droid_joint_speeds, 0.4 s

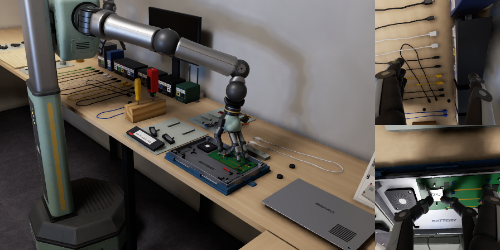R joints 82 64 -114 34 -77 19 140, 394 -735 822, -16 -1 -99, 21 -98 -2, 13, tips 0 -17 145, 23 91 139, 0 14 146, -23 90 138. L joints 140 78 -137 134 -85 7 -38, 357 377 965, 0 0 -100, 100 0 0, 126, tips 0 76 145, 23 -74 147, 0 -74 147, -23 -74 147. Torso joints 728. Base. Camera -400 -1792 1532, 46 78 -42, 87 -50 2

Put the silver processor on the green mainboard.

[0.00, 0.00, 0.00, 0.00, 0.00, 0.00, 0.00, 0.88, 0.000, -0.011, 0.002, 0.000, 0.020, -0.015, 0.000, 0.014, 0.002, 0.000, 0.018, -0.012, 0.00, 0.00, 0.00, 0.00, 0.00, 0.00, 0.00, 0.00, 0.000, 0.000, 0.000, 0.000, 0.000, 0.000, 0.000, 0.000, 0.000, 0.000, 0.000, 0.000, 0.000, 0.000, 0.000, 0.000]
